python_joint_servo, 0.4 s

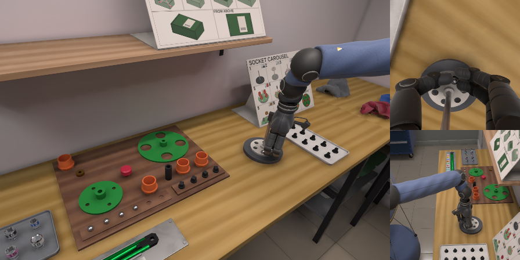R joints 138 40 -133 109 -70 30 30, 719 -297 26, 0 1 -100, -53 85 1, 5, tips 0 -16 159, 15 8 159, -15 14 161. Torso joints 361. Base. Camera 262 327 574, 71 -43 -55, -48 -87 6
arm.servo_j([2.400, 0.696, -2.315, 1.909, -1.227, 0.523, 0.515])
arm.gripper.move(0.005)
arm.move_thumb(0.000, -0.016, 0.159)
arm.move_index(0.015, 0.008, 0.159)
arm.move_middle(-0.015, 0.014, 0.161)
torso.move(0.361)
base.move(0.000, 0.000, 0.000)

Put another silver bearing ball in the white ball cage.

arm.servo_j([2.421, 0.693, -2.296, 1.924, -1.244, 0.542, 0.532])
arm.gripper.move(0.027)
arm.move_thumb(0.000, -0.026, 0.159)
arm.move_index(0.015, 0.024, 0.160)
arm.move_middle(-0.015, 0.024, 0.161)
